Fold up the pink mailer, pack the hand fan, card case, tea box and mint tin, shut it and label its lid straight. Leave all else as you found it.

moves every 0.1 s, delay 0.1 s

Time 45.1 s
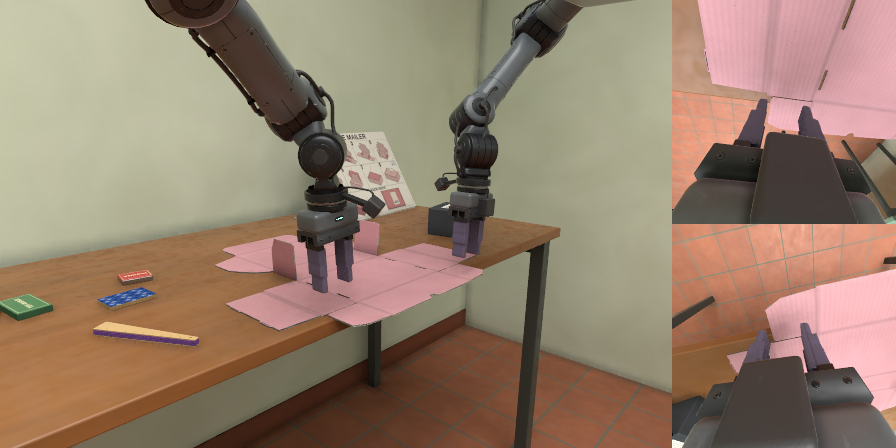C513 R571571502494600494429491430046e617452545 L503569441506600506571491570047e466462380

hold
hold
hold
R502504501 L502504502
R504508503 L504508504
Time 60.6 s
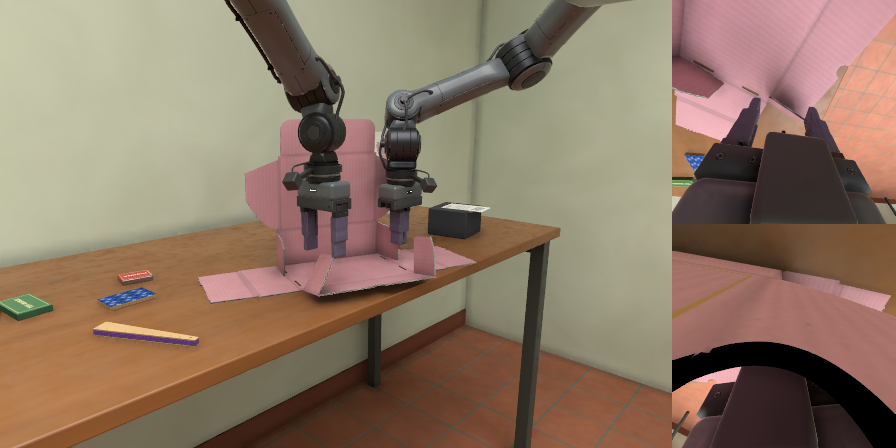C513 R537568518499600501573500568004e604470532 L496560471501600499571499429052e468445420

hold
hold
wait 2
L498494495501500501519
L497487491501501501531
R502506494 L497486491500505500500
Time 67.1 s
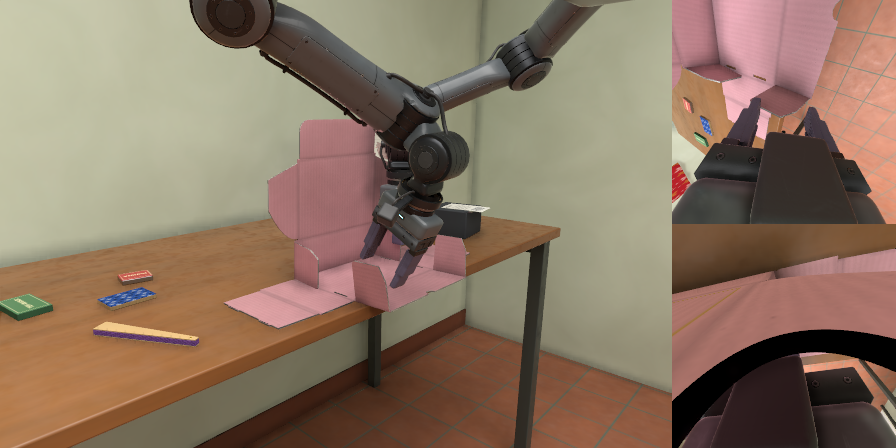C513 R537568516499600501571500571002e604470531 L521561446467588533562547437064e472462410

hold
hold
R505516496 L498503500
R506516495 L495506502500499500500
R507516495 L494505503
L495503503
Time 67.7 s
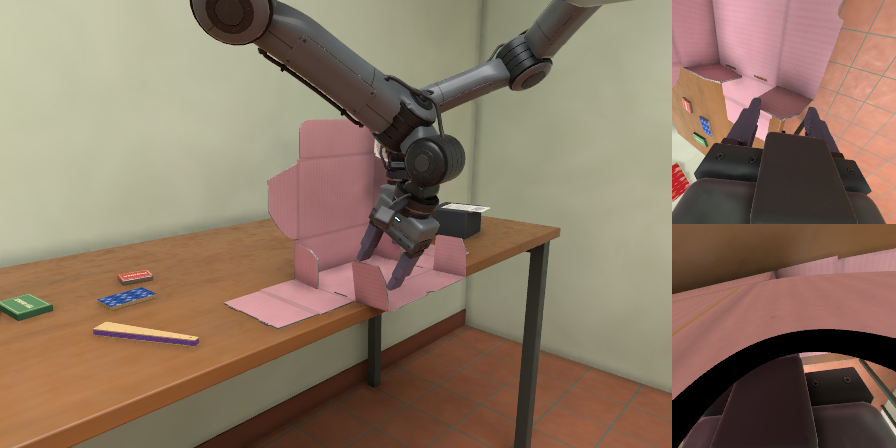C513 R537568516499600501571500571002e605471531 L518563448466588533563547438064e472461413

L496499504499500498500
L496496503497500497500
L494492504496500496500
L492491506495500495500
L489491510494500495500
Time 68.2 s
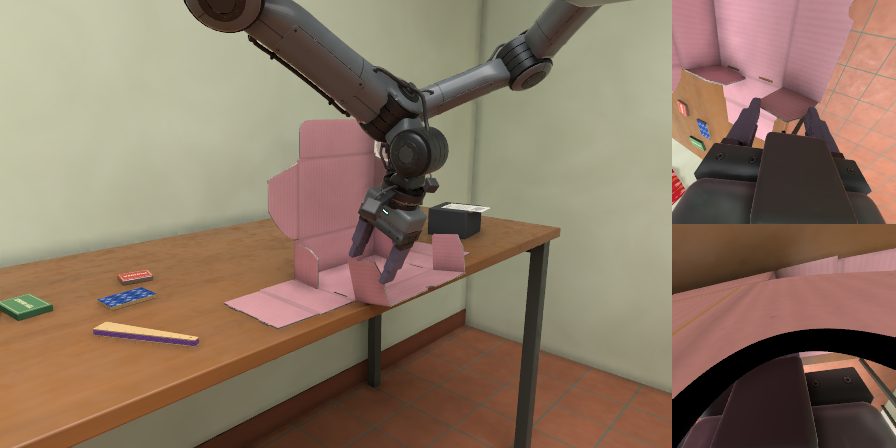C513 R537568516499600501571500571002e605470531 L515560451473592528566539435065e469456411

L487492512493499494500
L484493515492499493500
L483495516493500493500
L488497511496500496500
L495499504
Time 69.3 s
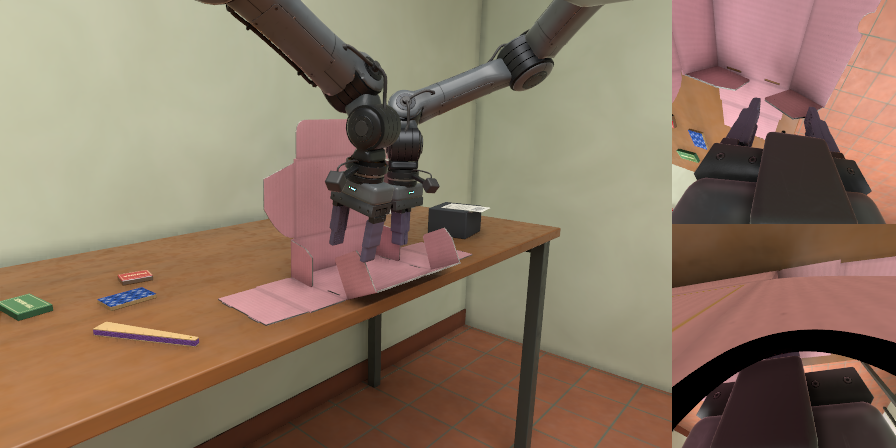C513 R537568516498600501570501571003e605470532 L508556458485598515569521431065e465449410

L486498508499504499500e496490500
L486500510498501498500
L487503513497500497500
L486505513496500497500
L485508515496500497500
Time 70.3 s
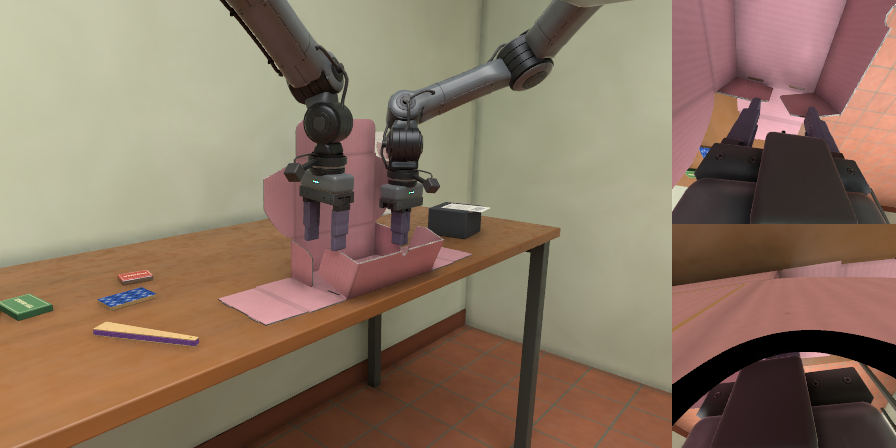C513 R537568516498600501570501571003e605471532 L496556470496600505567506426064e465445415

L500506497
L496510502498500499500
L492514507496500497500
L492515506497500498500
R508518494 L495514502499500499488
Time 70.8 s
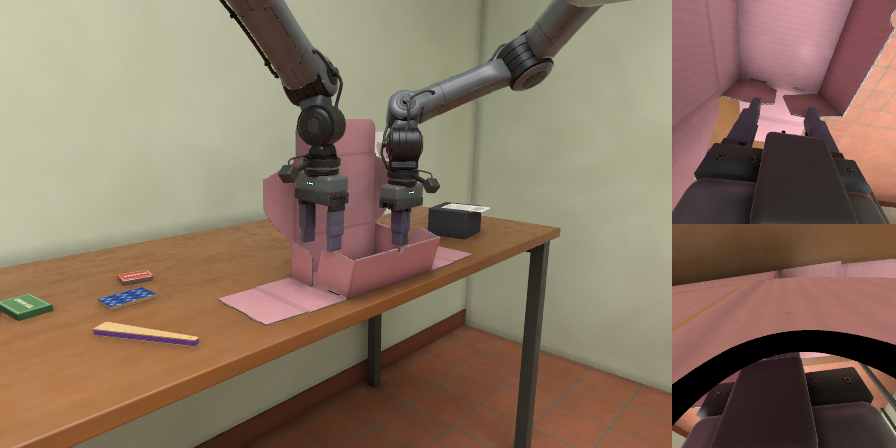C513 R537568516498600501570501571003e605471532 L493558473499600501567501426064e468446418

R505513496499499498500 L499513498
R503508497499501498500 L502512495500500500500
R502507498499501498500
L500510497
hold
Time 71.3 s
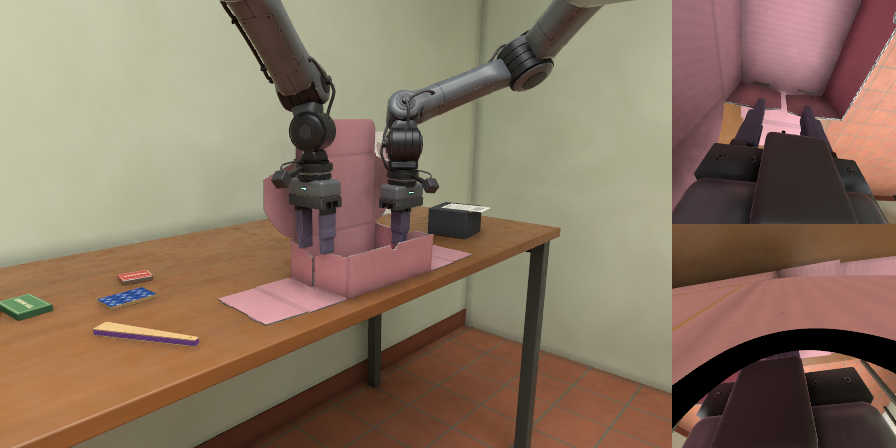C513 R537568516498600501572500570002e605471531 L492560474501600499567498426052e468447419

hold
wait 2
R501502499
R500499500499499498510
R499499499499500498509
R499499498499500499500
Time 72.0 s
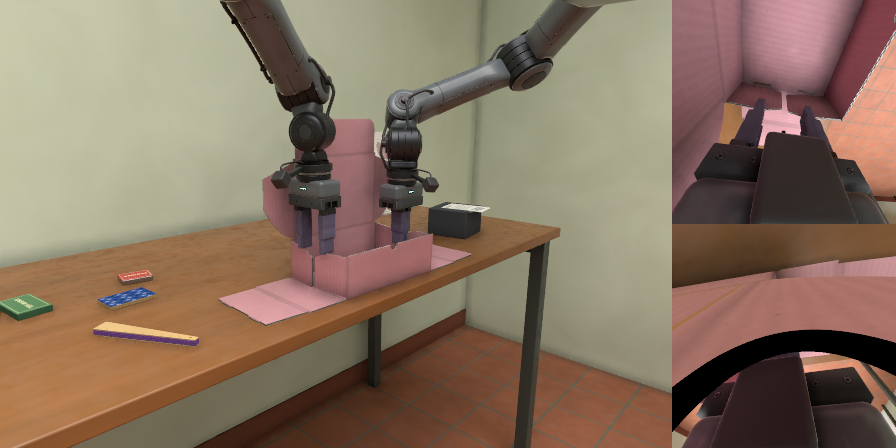C513 R537568517500600501571500570002e604470531 L492560474501600500567499426052e468447419

hold
R500501500
R497500505
R493500510500500500529 L502509495
R495500508
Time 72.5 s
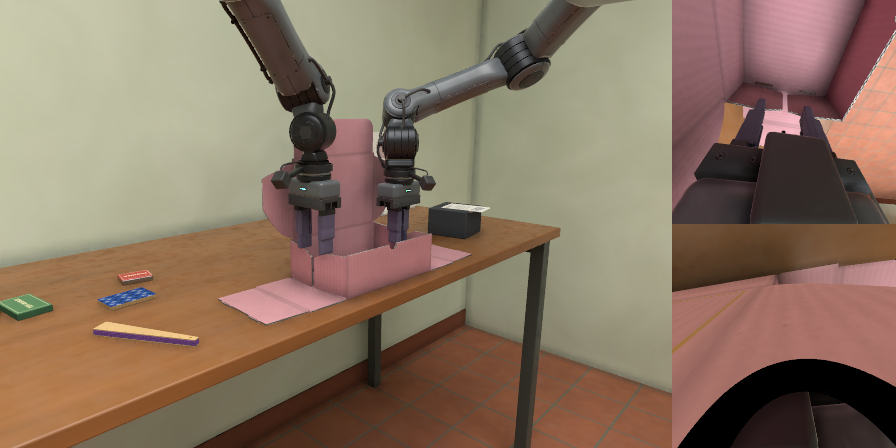C513 R535567519500600501571500570011e602470531 L492560474500600501567500426051e468447419

hold
hold
R501501499
hold
hold
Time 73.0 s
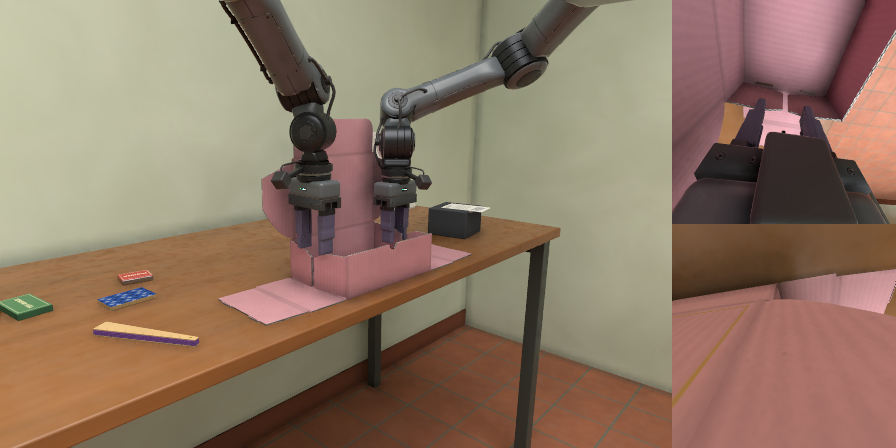C513 R535567520500600500571500570040e602469531 L492560474500600501567501426051e468447419

hold
R503501498
R510501493499502500500
R516501488499504500486
R512502490500503499500
R503502494500501499460
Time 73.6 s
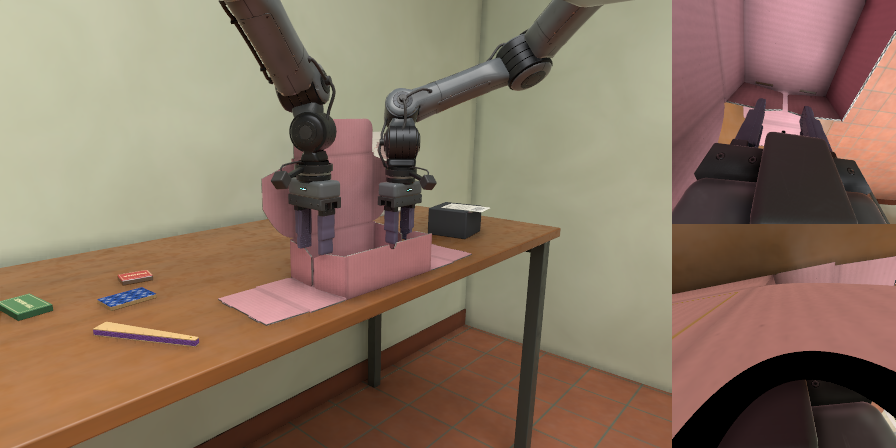C513 R539567517500600500574500568040e606471532 L492560474500600501567501426051e468447419

R499501497500500500500
hold
hold
hold
hold
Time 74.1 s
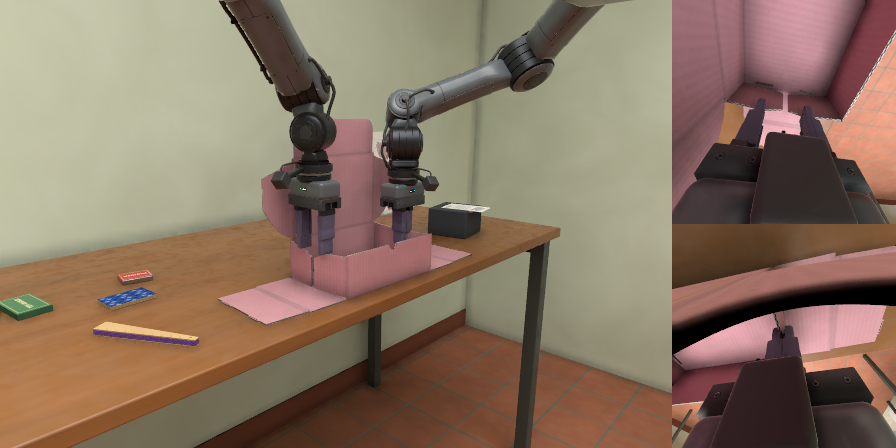C513 R538567516500600500574500568003e605471531 L492560474500600501567501426051e468447419

R502502499
R502506498
R502510497 L503507495
R502511497 L501495494e497494499
L499483491499497500460e492487494
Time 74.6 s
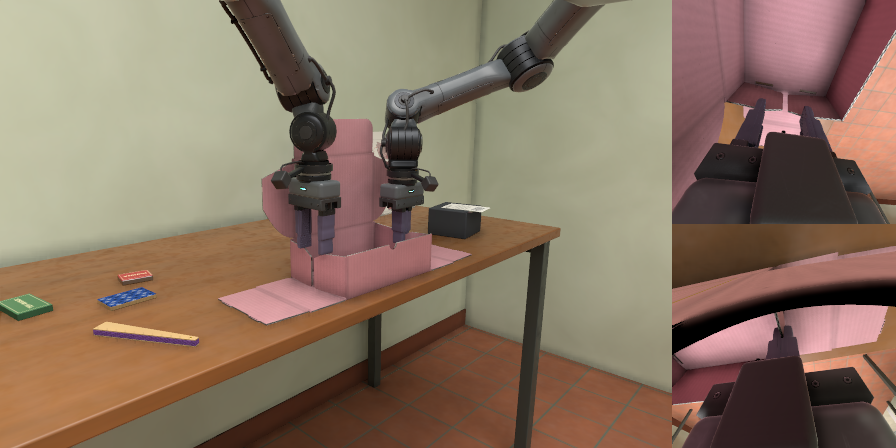C513 R538567516500600500574500568002e605471531 L492559474500600500567500426052e468446418

L489481487499487500460e488489484
L480489482499476499460e487495476
L477498478500472499500
L476504477500472500460
L476507477499471500465
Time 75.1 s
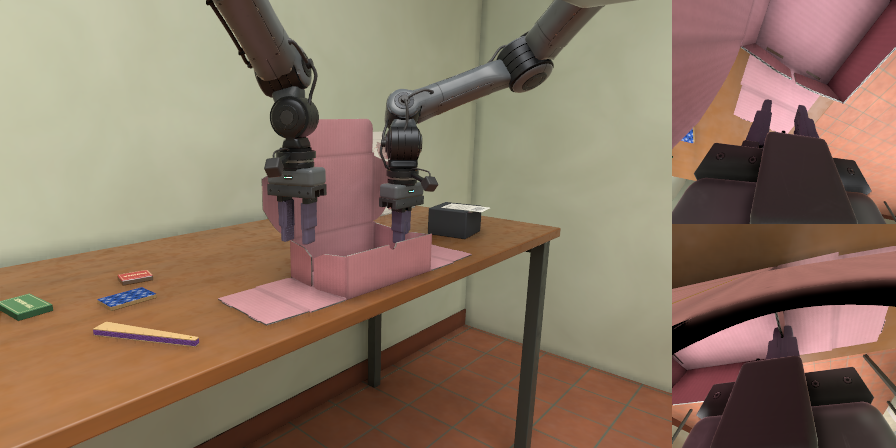C513 R538567516500600500574500568002e605471531 L482554464501600500591500460021e462444406

L475508478499471499500
L476507478500472499500
L476508477500472499500e495501473
L476510478500471499500e497503477
L477513479500471500500e499506479
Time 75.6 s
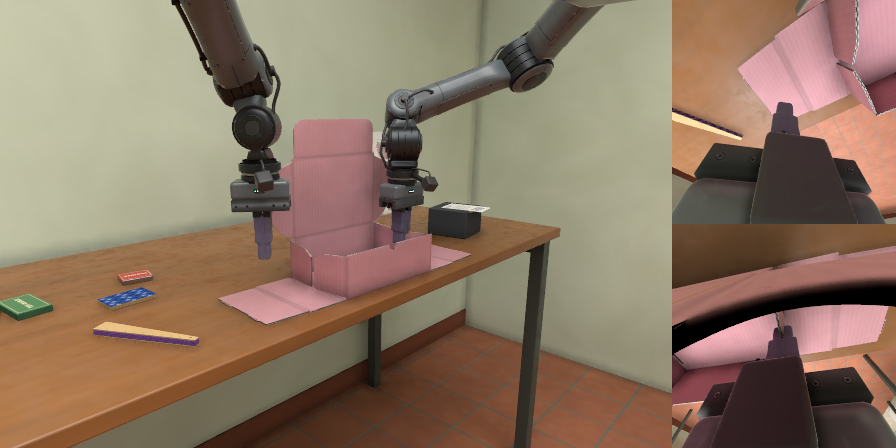C513 R538567516500600500574500568002e605471531 L469559452502600500599498515000e459446392

R504511498 L480518481500471500500e501509482
L482522482500472499500e503512486
L484524483501472499500e504514488
L486523485501473500500
L491515491500484500500
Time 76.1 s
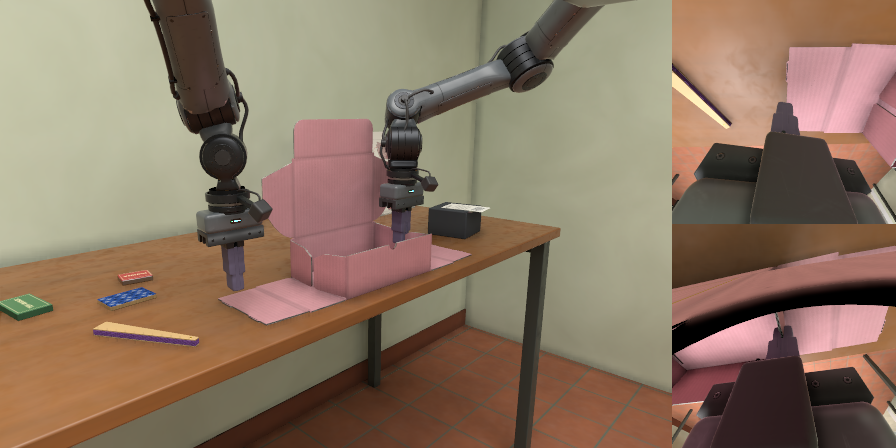C513 R538567516500600500574500568002e605471531 L459570443503600502577496564000e461453384

L497505496500495500500
hold
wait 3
L501501499
hold
hold
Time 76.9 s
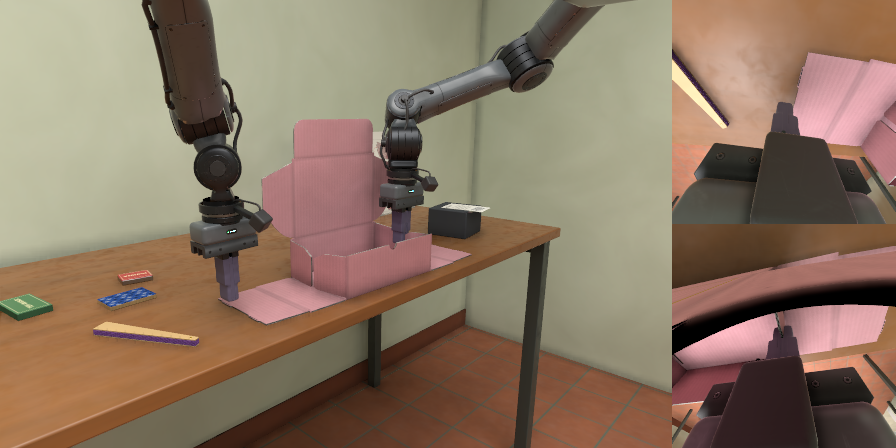C513 R538567516500600500574500568002e605471531 L458571442503600503574496567000e461454384

L501500499
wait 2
L501504499
L501509499
L502513498
L502514499
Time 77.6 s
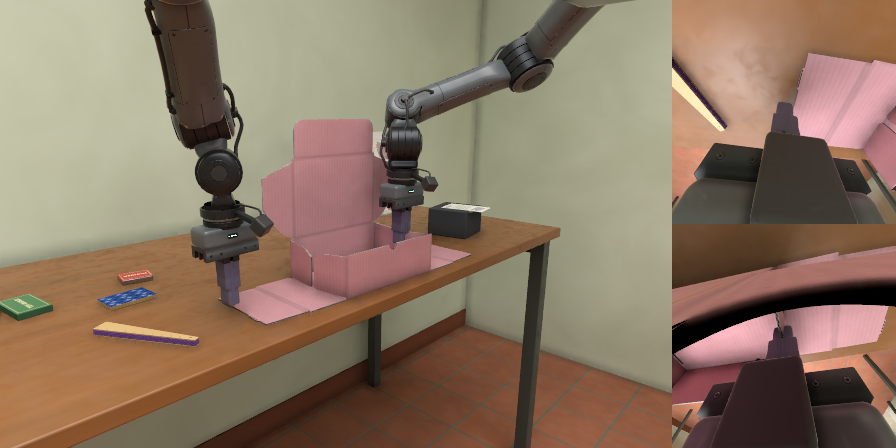C513 R538567516500600500574500568002e605471531 L458575442503600502574496567000e462456385

L501513500
L501510500
L506505502
L509501506
L508501505
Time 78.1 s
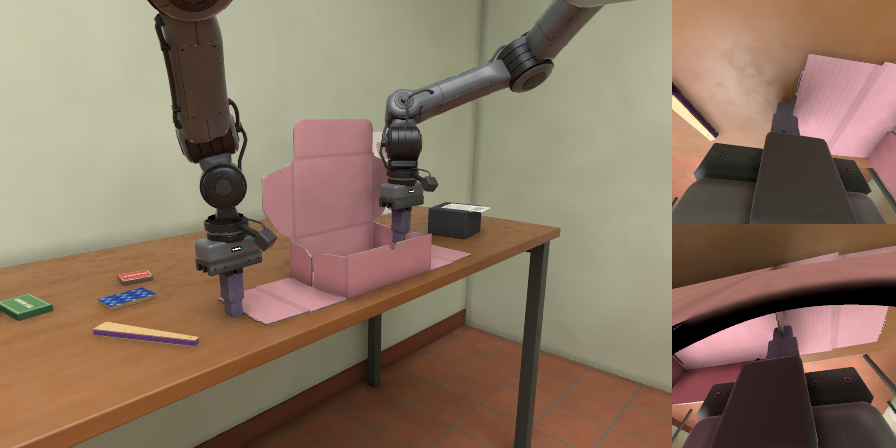C513 R538567516500600500574500568002e605471531 L460579444502600502574497567000e464459388

hold
L505500503
L505499503
L505497503501500499500
L505496503
L505493503502500498500
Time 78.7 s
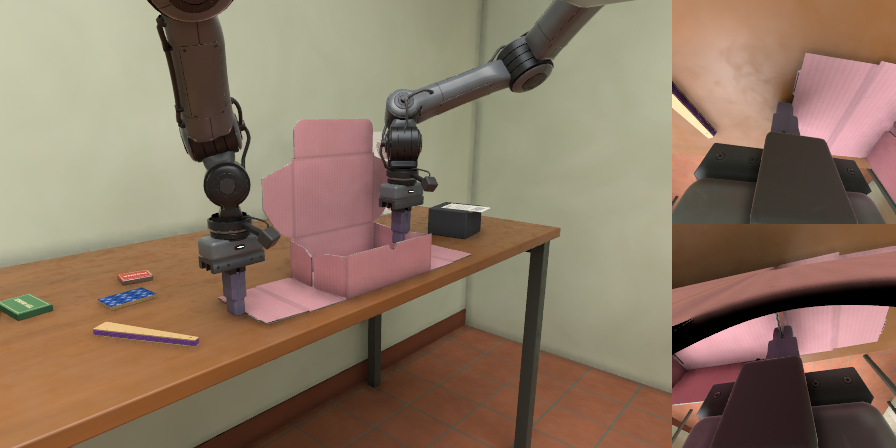C513 R537567516500600500574500568002e605471531 L460578444501600502574498568000e464458388

L506489504
L508484505503500497500
L510481507504500495500e494488492
L512481510505500494500
L514482512505500494500
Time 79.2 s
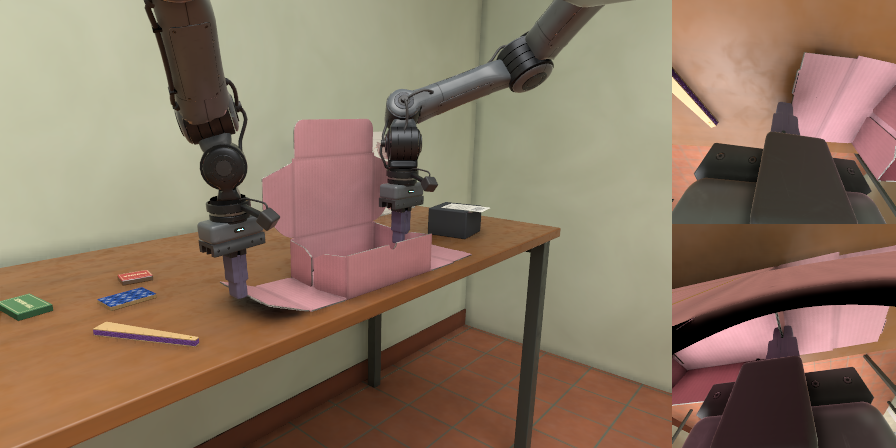C513 R537567516500600500574500568002e605471531 L462569446507600506573491567000e461453384

L516484513505500495500
L514487511505500495500
L501493500504500495500
L487501486504500496500
L484519477
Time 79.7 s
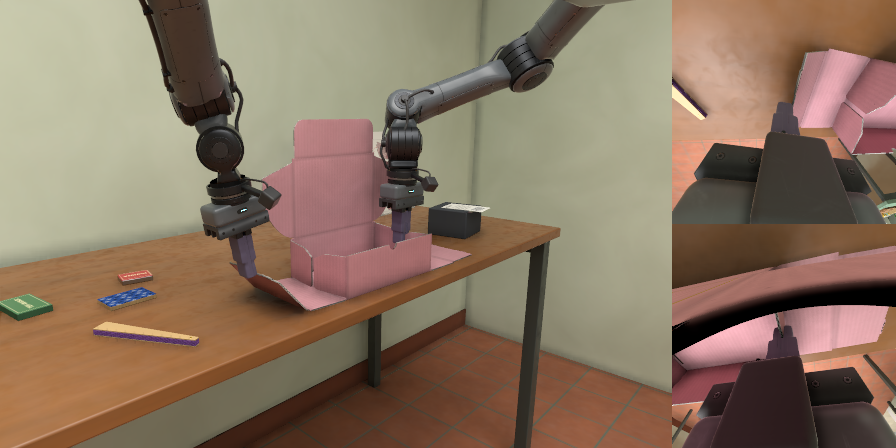C513 R538567516500600500574500568002e605471531 L463564446514598513572480566000e460451378

L489535475501500499500
L502534482
L510523491
L512511500502500497500e502505502
L511502506505500494500e501501500
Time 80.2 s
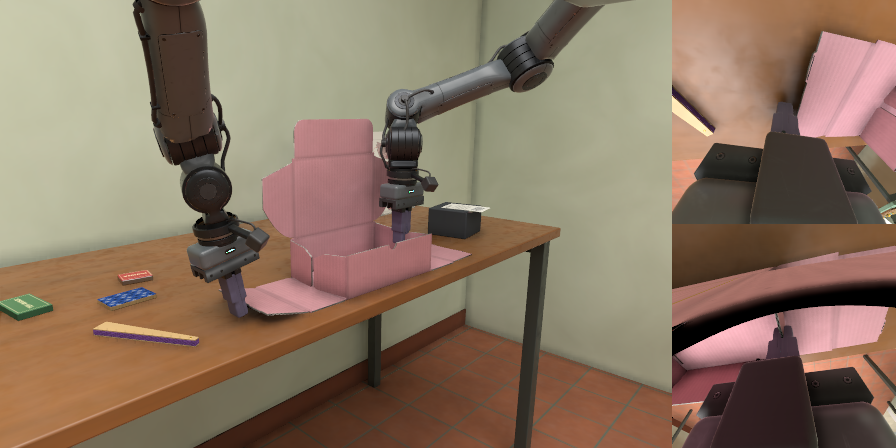C513 R538567516500600500574500568002e605471531 L464577440517597516572477566000e463457377

L509497507507500493500e500500497
L510495507508500492500e501501492
L514491510509500490500e500500492
L518486514509500489500e500499493
L520480517509500490500e500498491
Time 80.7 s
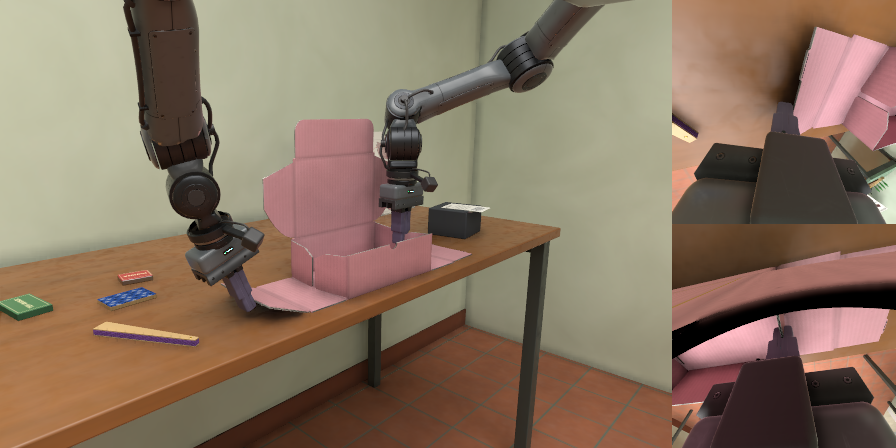C513 R538567516499600500574500567003e605471531 L467573443531590529566457561000e463456373

L522476518508500491500e499495492
L523470518505500494500
L527467522502500498520
L529472524500500500500
L528480523499500501540
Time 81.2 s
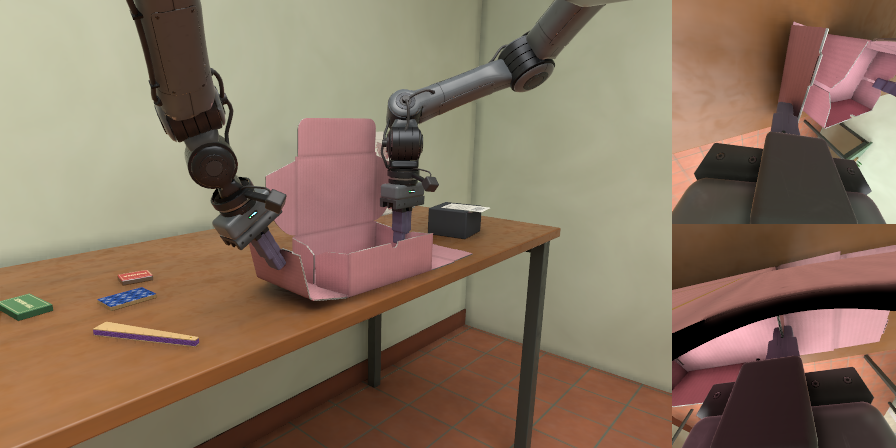C513 R538567516499600500574501567002e606471531 L480558455538585536563448558000e462453370

L525489521498500502540
L524497520499501501540
L522506517499501500540e502507519
L522510516499500500539e503509520
L525507519498500502500e505510523
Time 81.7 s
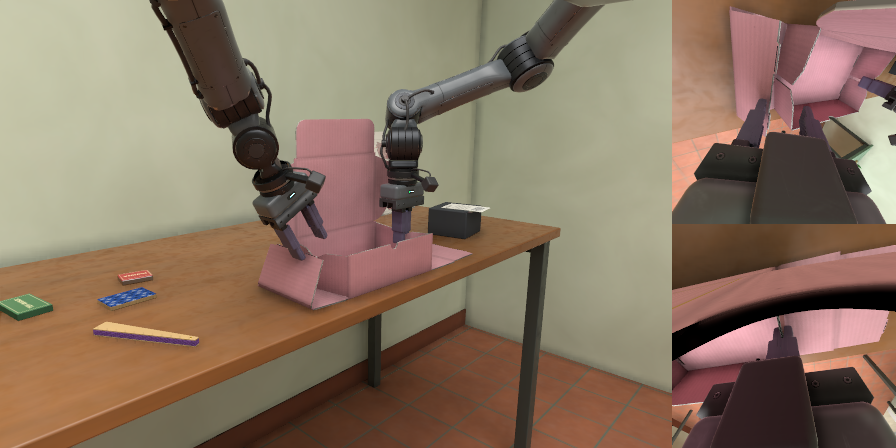C513 R538567516500600500574500567002e605471531 L493556467537587534564450559064e463456380

L527504521497500504512e506509527
L520507515496500505500
L510514507495500505495
L505519502494500506500
L503521501493500508483
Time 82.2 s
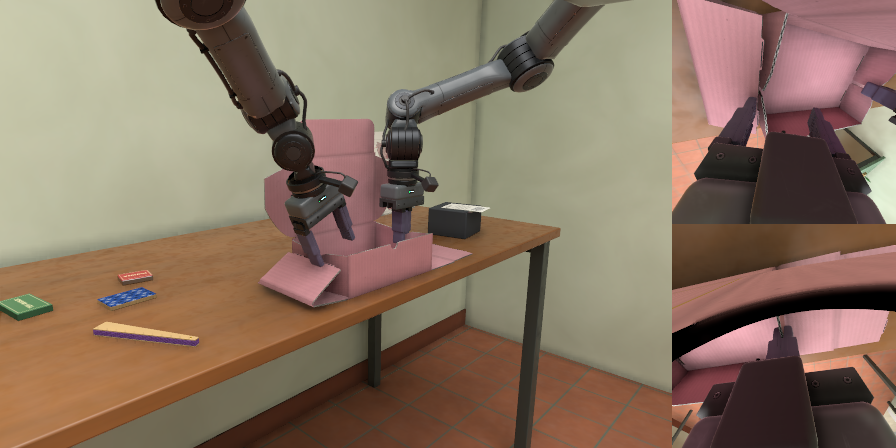C513 R538567516500600500574500567002e605471531 L501562474528592526568462562076e466461393

L501522498489500507500
L499520496487500506474
L497516495485501505500
L496512494484501504487
L494510493484501503500
